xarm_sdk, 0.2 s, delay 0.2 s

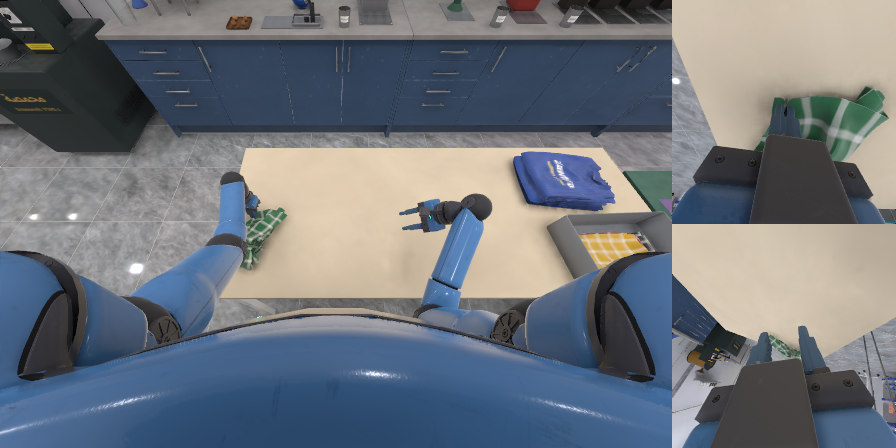R 468 -240 186, 26 57 -78, -88 -20 -44, 40. L 591 361 17, 0 0 -100, -15 -99 0, 2. Base. Head 0 62. Camera 95 0 863, 47 0 -88, 0 -100 0
right.set_servo_cartesian([468.5, -240.3, 185.6, -150.7, 26.3, -63.0])
right.set_gripper_position(366)
left.set_servo_cartesian([590.6, 361.1, 17.0, -179.9, -0.3, -8.7])
left.set_gripper_position(19)
base.move(0.0, 0.0, 0.0)
head.move(0.1, 62.0)

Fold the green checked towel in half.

right.set_servo_cartesian([468.5, -240.2, 185.7, -150.7, 26.3, -63.0])
left.set_servo_cartesian([585.3, 353.3, 62.1, -179.6, -2.2, -7.4])
left.set_gripper_position(0)
base.move(0.0, -0.1, 0.0)
